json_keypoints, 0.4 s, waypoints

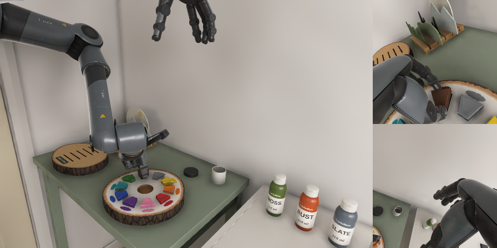R 505 -22 467, 0 0 -100, 100 0 0, 96, tips 17 -13 122, 29 106 123, 6 107 125, -18 107 121. L 467 142 49, 29 5 -96, 4 -100 -4, 15, tips 17 -25 123, 25 -67 124, 6 -45 63, -14 -43 56. Camera 204 -500 453, 53 78 -33, 83 -55 3
{"right": {"points": [504.9, -22.3, 586.8, 446.8, -22.4, 466.8, 562.8, -22.4, 466.7], "thumb": [16.8, -12.6, 122.0], "index": [29.1, 106.0, 123.5], "middle": [5.6, 106.9, 124.6], "ring": [-18.0, 106.8, 121.1]}, "left": {"points": [432.5, 135.9, 163.9, 467.6, 124.2, 48.4, 466.3, 159.0, 49.8], "thumb": [16.7, -24.7, 123.2], "index": [25.4, -67.1, 124.4], "middle": [5.6, -45.1, 63.3], "ring": [-13.6, -43.1, 56.0]}}

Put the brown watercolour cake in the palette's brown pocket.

{"right": {"points": [504.7, -22.3, 586.8, 446.7, -22.4, 466.8, 562.7, -22.3, 466.8]}, "left": {"points": [432.1, 135.7, 161.8, 466.0, 128.2, 46.5, 465.2, 148.4, 46.7], "thumb": [18.7, -34.9, 121.1], "index": [24.4, -56.5, 121.4], "middle": [5.6, -45.2, 63.2], "ring": [-13.5, -43.2, 55.9]}}
